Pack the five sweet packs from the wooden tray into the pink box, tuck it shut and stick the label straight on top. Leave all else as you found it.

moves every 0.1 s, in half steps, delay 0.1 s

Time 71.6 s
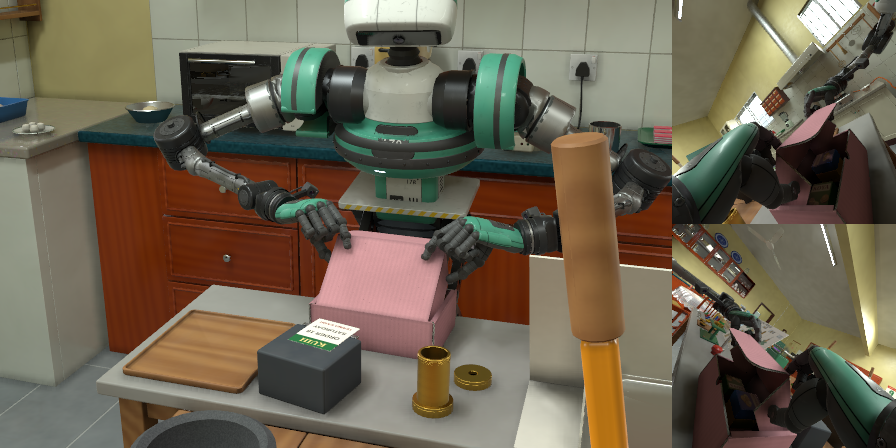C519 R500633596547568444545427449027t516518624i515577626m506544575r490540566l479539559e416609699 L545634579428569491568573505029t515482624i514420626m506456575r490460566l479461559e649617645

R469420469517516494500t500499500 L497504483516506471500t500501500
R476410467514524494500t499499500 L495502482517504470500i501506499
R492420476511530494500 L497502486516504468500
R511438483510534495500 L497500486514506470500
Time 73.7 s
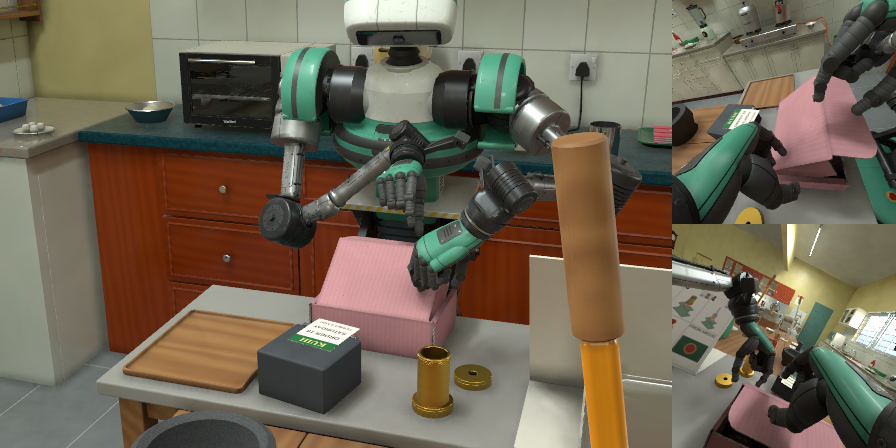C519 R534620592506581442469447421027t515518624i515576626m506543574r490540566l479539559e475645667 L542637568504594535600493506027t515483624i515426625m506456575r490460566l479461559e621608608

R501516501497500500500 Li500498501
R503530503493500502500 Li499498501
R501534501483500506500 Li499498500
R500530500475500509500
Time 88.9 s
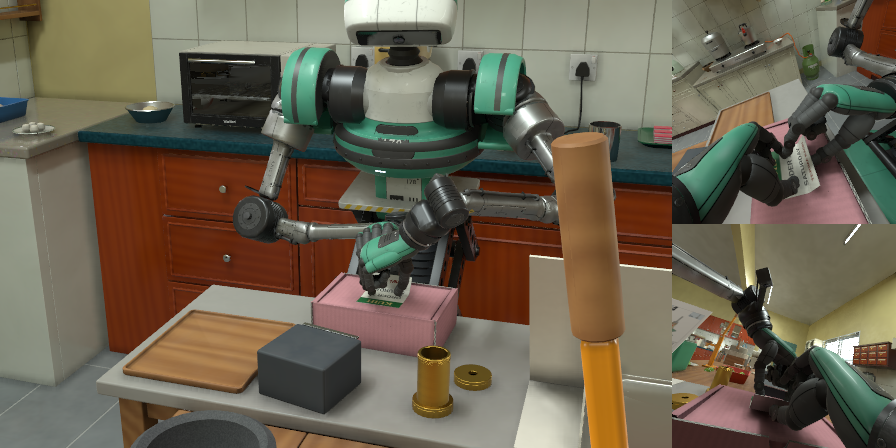C519 R523640588495546411463416459020t513520625i515566625m507544574r490540566l478539559e459648682 L521646581505596527598501480017t517476624i515431626m506457574r490460566l479461560e609615606

Rt505516497 Lt494500500
hold
R502504507t500501500 Lt493500500i500500499
R502512507t497495501
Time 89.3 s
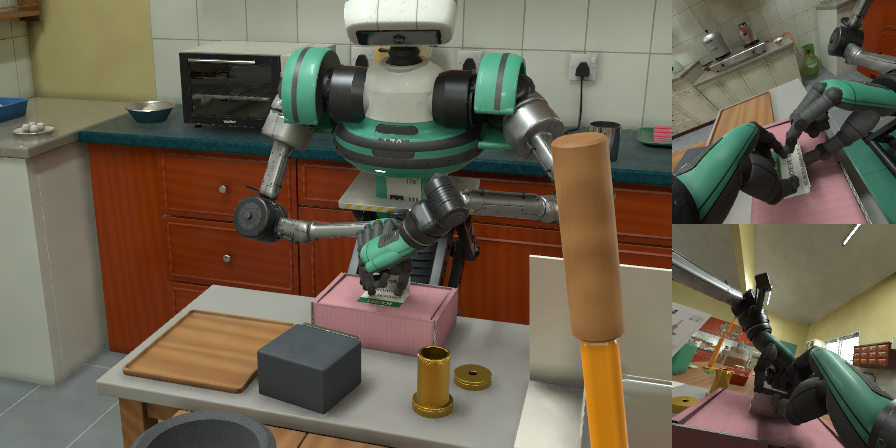C519 R523639590496545411463416459005t518535623i515566625m507544574r490540566l479539559e460648682 L521646582505596527598500480017t517475625i515431625m506457574r490460566l479461560e609615606

R505514510t497494501 Lt493500500
R506510514 Lt492500499
R506506520 Lt495499499i500499500
R505502521 Lt498494499i501504500m500500499r500500499l500500499
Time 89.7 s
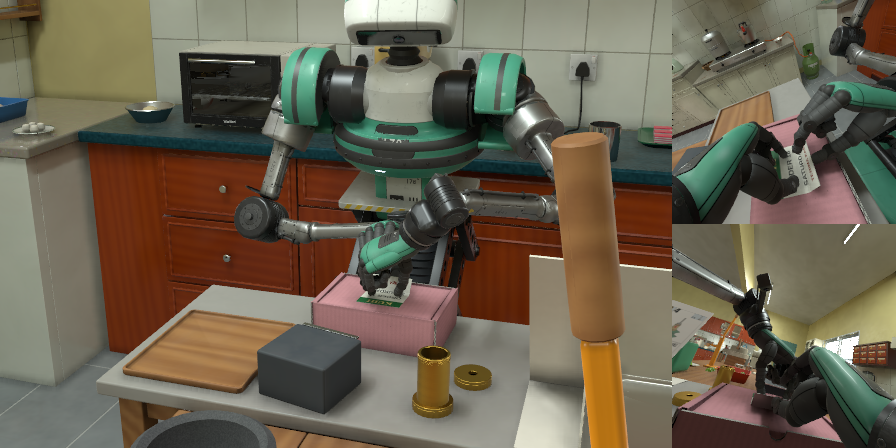C519 R525641593496545411463417459011t515529624i515566625m507544574r490540566l479539559e460649684 L521646582506596527598500480017t517475624i515430625m506457574r490460566l479461560e609615606

R503500514 Lt499488497i501510498m500500497r500500497l500500497
R502500507 Lt500481495i502517496l501500497
Lt500483495i502515496m500500497r500500497
Lt499494498i501504499m500500497r500500497l501499498
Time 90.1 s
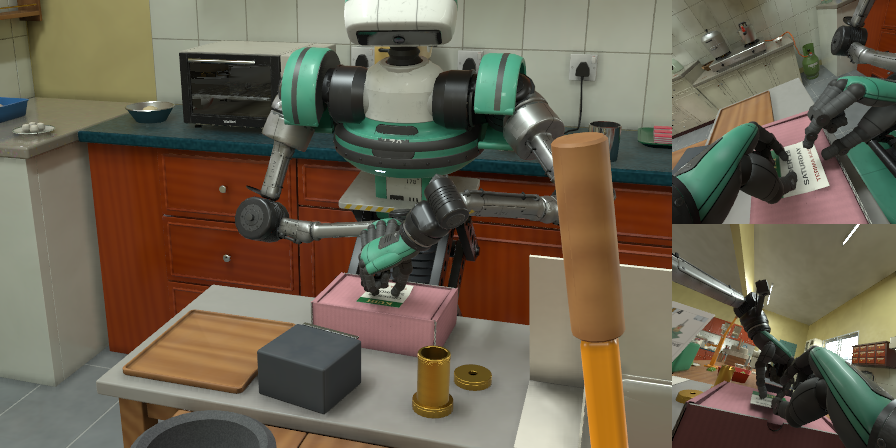C519 R525641595496545411463417459011t515529624i515566625m507544574r490540566l479539559e460649686 L521646581506596527598500480004t518467622i516440623m507457571r490460564l479461557e609615606

Lt497516504i498486504m500500502r500500502l500500502
Lt496521505i497482505m500500502r500500502l500500502
R497500500t500496500i500503500 L500504500t496524505i497480505l500501503
R492496503t500490500i500508500 L501496496t496520503i497483503m500500502r500500502
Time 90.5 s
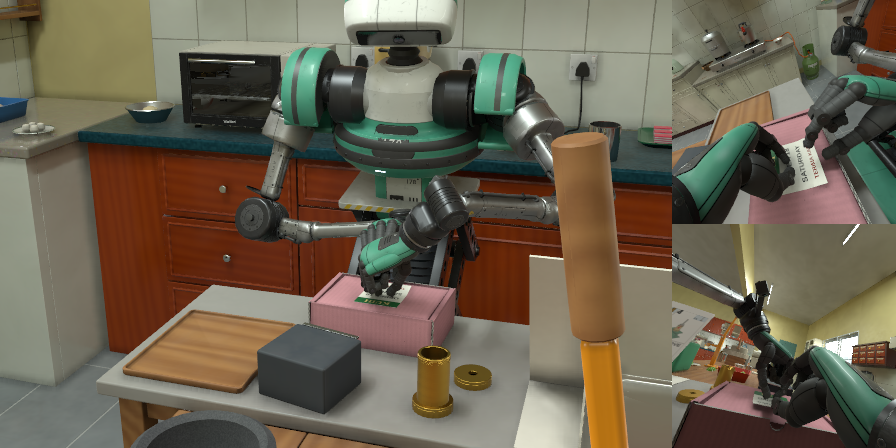C519 R525641595496545411463417459011t515529624i515566625m507544574r490540566l479539559e460649686 L521646581505596527598500480003t517466622i517440623m507457571r490460564l479461558e609615606

R479492511501498501500e473492505 L502486489t496515502i497486502
R453486527510496507500e440480521 L505486472t498506501i498489501m500500502
R425484542517492514500e412466541 L508492459t501494499i500502499
R411484546520490516500e399450553 L509506467t502490499i501508499
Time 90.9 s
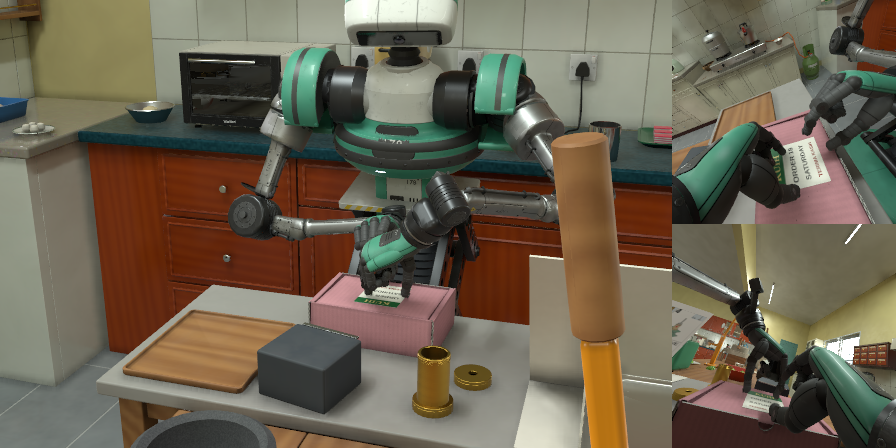C519 R520640598496548412465417456024t515520624i515573625m507544574r490540566l479539559e454647688 L522644579506596527598500480032t513486626i513422627m507457573r490460566l479461559e608614605

R408488537520490513500e398438550 L505516480
R404488512516494509500e408430543 L503516491i501505500
R402492491512498505500e419426537
R400494475508500500500e432424532 L499496504t500499500
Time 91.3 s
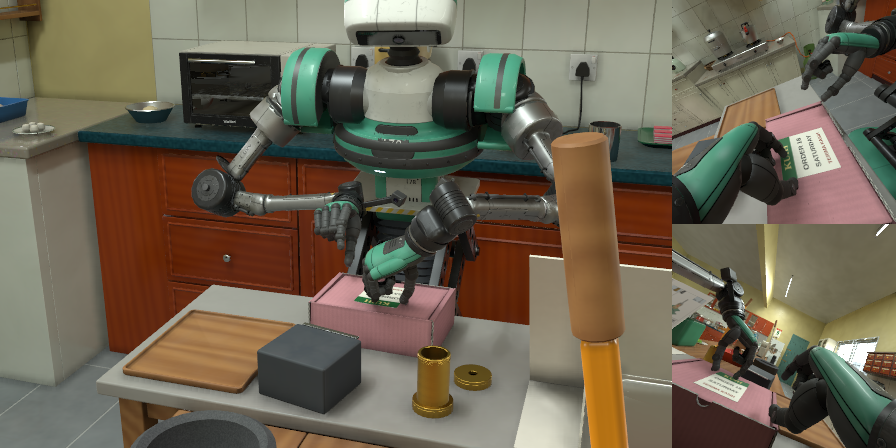C519 R499637605496560420477422442025t515519624i515574625m507544574r490540566l479539559e429631700 L522646574505596527598501480019t515477625i515429626m507457574r490460566l479461559e606614605

R401494468507500498500e442424530 L498482517i500503500
R401494465506500497500e450424530 L497476547
R408494469504500498500e461430527 L501480569i500500499
R441496484 L504494569
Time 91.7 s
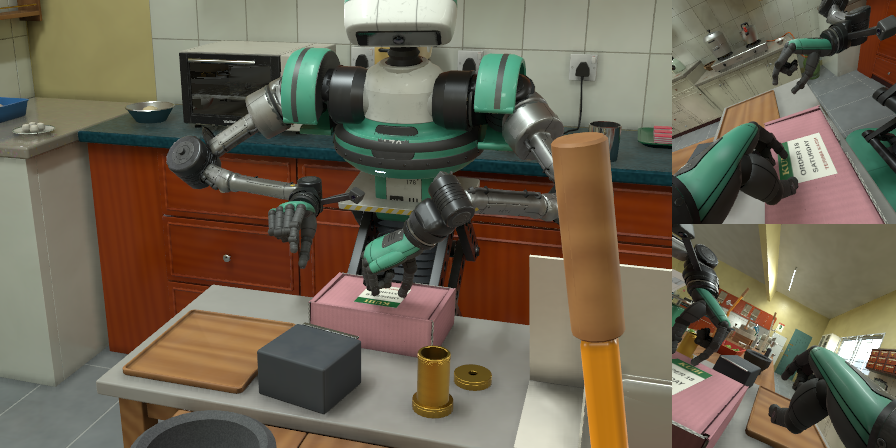C519 R481636600497564423476425439025t515519624i515574625m507544574r490540566l479539559e420619705 L522643578505596527598500480017t515476625i515431626m507457574r490460566l479461559e609613605

R477498495501502499500 L506508555i500499500
L505522532
R501500499 L505528515
L503522506500502500500
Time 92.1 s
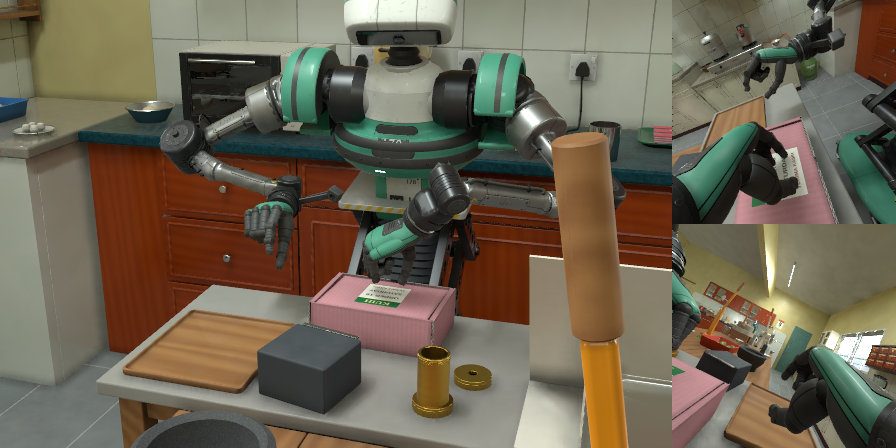C519 R473636598498565424475426438025t515519624i515574625m507544574r490540566l479539559e418613707 L523645590506596527598500480018t515476625i515430625m507457574r490460566l479461559e615616609

L503512503
L511498497e508492500
L520488494e514486500
L524494489
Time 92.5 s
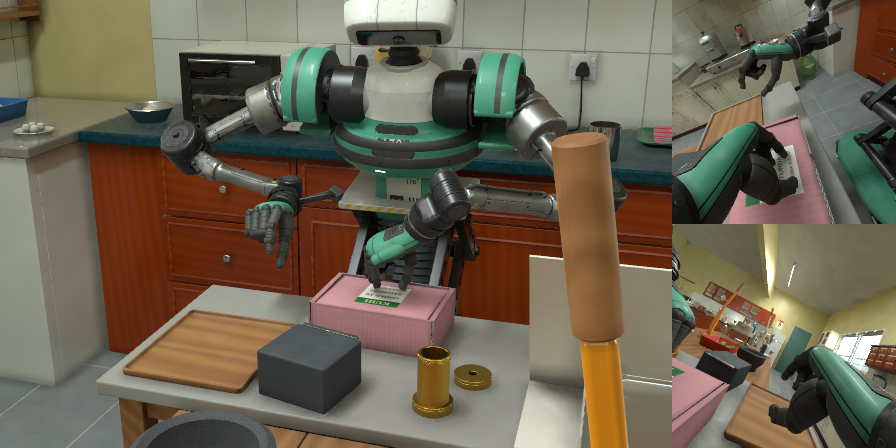C519 R473636598497565424475426438025t515519624i515574625m507544574r490540566l479539559e418613707 L524646590506596527598500479017t515476625i515430626m507457574r490460566l479461559e616616609

L522508491
L515514495
L506510497
L503510497
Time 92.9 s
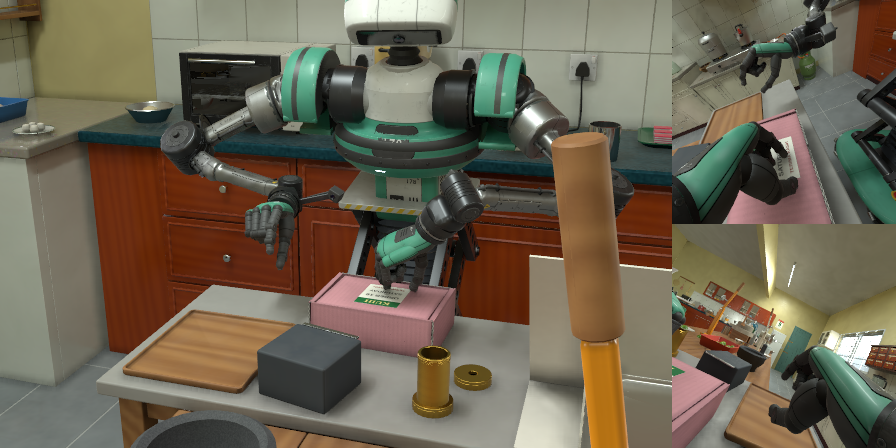C519 R473636598497565424475426438025t515519624i515574625m507544574r490540566l479539559e418613707 L528646588505596527598500480018t515476625i516429626m507457574r490460566l479461559e619615610

Li499502500
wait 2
Li499503500
Li499503499
R501500496
Lt500500499i499503499
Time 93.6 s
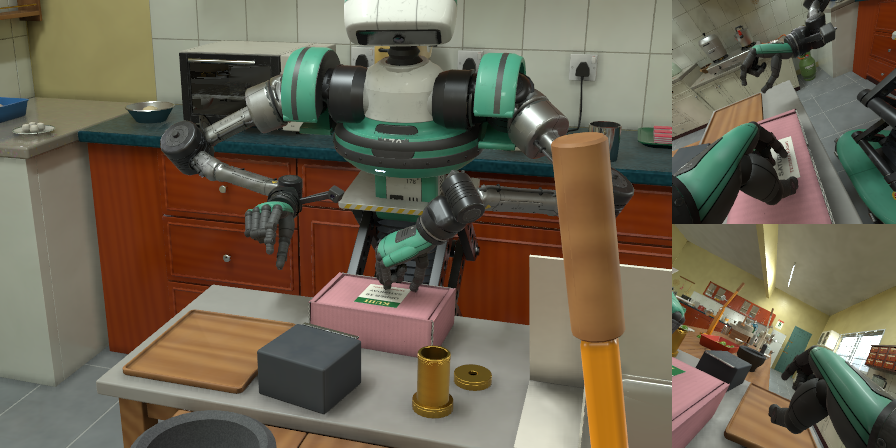C519 R473636598497565424475426438025t515519624i515574625m507544574r490540566l479539559e418614707 L528646588505596527598501479017t515476625i515431625m507457574r490460566l479461559e619615610

L503510500
hold
Li499502500
L503504500t500504500i499497500
L504476498t500507501i499493501
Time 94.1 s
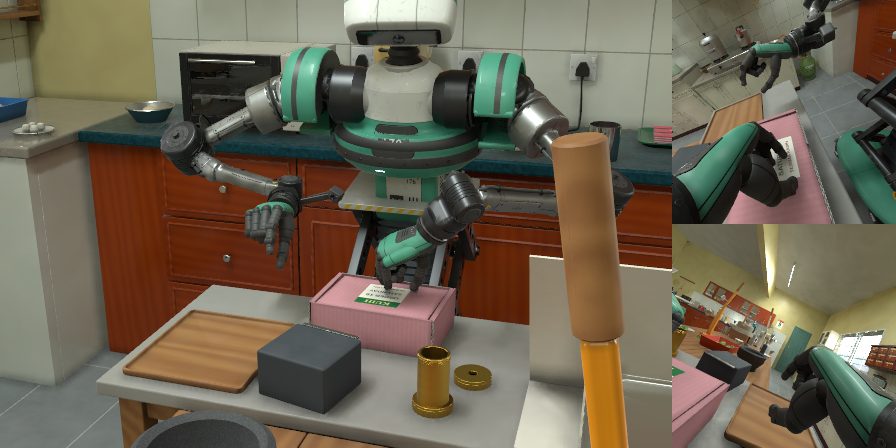C519 R473636598497565424475426438025t515519624i515574625m507544574r490540566l479539559e418614707 L528646588505596527598501479017t515476624i515431625m507457574r490460566l479461559e619615610

L511446494i500493501
R500500500 L535432480
L564440469i501499500
L585450459
